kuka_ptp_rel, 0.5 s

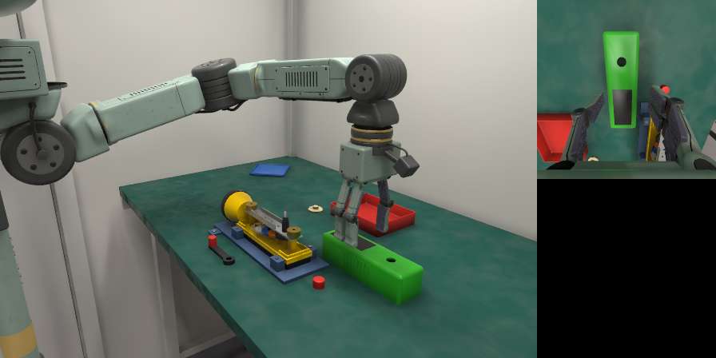R joints 13 104 88 85 76 93 10, 540 -469 86, 0 1 -100, -95 31 0, 70. Torso joints 601. Base. Camera -29 -739 376, 73 61 -31, 64 -77 -2

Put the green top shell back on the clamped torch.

PTP_REL {A1 1.07, A2 -0.67, A3 0.87, A4 -1.57, A5 0.66, A6 -0.41, A7 0.59}
